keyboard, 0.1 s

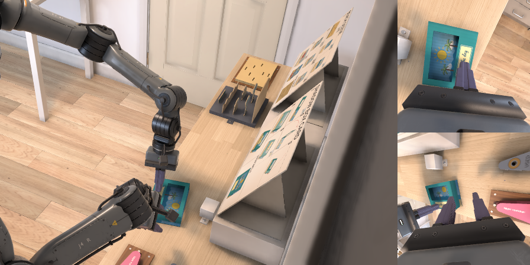R -16 1109 868, 32 88 36, -15 42 -89, 40. L -24 1165 1043, -5 94 -34, -99 0 16, 0. Base. Camera 1220, 6 66 74, 100 -9 0

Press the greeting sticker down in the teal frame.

L> a5 r8 w1 q3 z40
